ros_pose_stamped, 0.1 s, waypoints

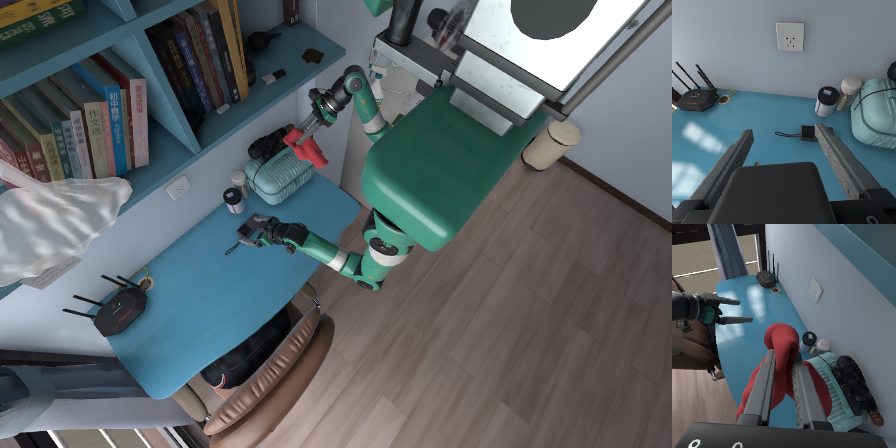R 425 42 1315, 31 62 -72, 90 -44 0, 18. L 394 314 1096, 74 20 -64, 26 -97 0, 80. Base. Camera -55 499 2092, 23 -37 -90, -74 -66 8
right_pose: {position: {x: 0.4251, y: 0.0419, z: 1.3146}, orientation: {x: -0.787, y: -0.491, z: -0.316, w: 0.196}}
right_gripper: {position: 0.0182}
left_pose: {position: {x: 0.3939, y: 0.3138, z: 1.0961}, orientation: {x: -0.899, y: -0.119, z: -0.418, w: 0.055}}
left_gripper: {position: 0.0800}
base: {forward: 0.0000, left: 0.0000, turn_left: 0.000}

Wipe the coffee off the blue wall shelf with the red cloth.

right_pose: {position: {x: 0.4252, y: 0.0418, z: 1.3151}, orientation: {x: -0.787, y: -0.493, z: -0.317, w: 0.196}}
right_gripper: {position: 0.0091}
left_pose: {position: {x: 0.3941, y: 0.3138, z: 1.0967}, orientation: {x: -0.899, y: -0.119, z: -0.418, w: 0.055}}
base: {forward: 0.0001, left: 0.0000, turn_left: 0.000}
